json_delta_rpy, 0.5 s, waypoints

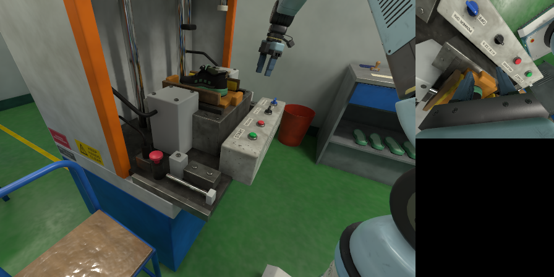R 683 -540 967, 7 15 -99, -90 43 0, 50. Camera 346 310 1173, 50 -67 -55, -78 -62 5

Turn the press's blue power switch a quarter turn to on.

{"arm": {"position": {"x": -42.3, "y": -92.7, "z": -102.4}, "rotation": {"roll": -7.2, "pitch": 3.8, "yaw": 28.0}, "grip": 0.40}}
